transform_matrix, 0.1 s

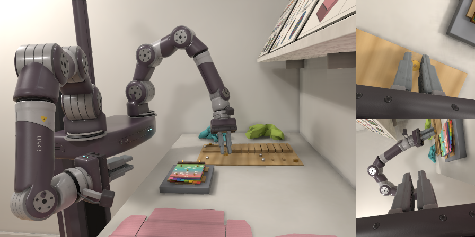R 291 -334 147, 26 97 2, 0 2 -100, 12. L 439 126 52, 16 -39 -91, -93 -37 0, 16. Base. Camera 658 -898 356, -36 92 -16, 93 36 -6
right matrix: 0.966 0.003 0.257 0.291 -0.257 0.016 0.966 -0.334 -0.002 -1.000 0.016 0.147; gripper: 0.012
left matrix: 0.339 -0.928 0.156 0.439 -0.843 -0.373 -0.388 0.126 0.418 0.000 -0.908 0.052; gripper: 0.016
base: 0.000 0.000 0.000

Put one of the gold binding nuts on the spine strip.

right matrix: 0.966 0.003 0.257 0.290 -0.257 0.016 0.966 -0.334 -0.001 -1.000 0.017 0.147
left matrix: 0.260 -0.959 0.111 0.411 -0.869 -0.283 -0.407 0.076 0.422 0.009 -0.907 0.071; gripper: 0.000
base: 0.000 0.000 -0.001
